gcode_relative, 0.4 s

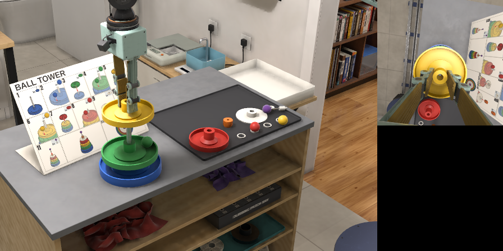R 1024 317 1106, -1 0 -100, 68 -73 -1, 37. Base. Camera 731 1785 1888, 6 -86 -50, -100 -8 1

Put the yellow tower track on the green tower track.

G91 G1 X0.4 Y0.2 Z-74.6 A0.0 B0.0 C0.0 S27.6
